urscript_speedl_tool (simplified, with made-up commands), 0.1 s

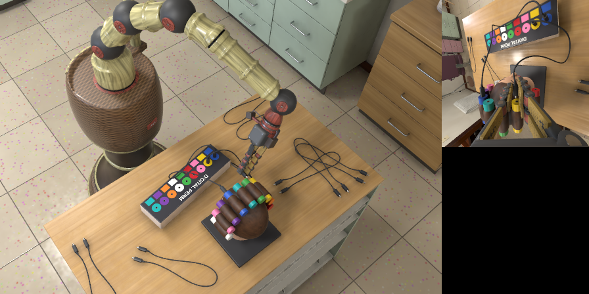R 110 1355 820, -40 85 -35, 66 53 53, 12. Base. Camera 2437, 2 83 56, 100 -2 0

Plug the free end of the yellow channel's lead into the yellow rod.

speedl(in_tool([-0.004, 0.003, 0.002, 0.00, 0.00, 0.00]), a=5)
rq_move(255)
set_base([0.000, 0.000, 0.00])
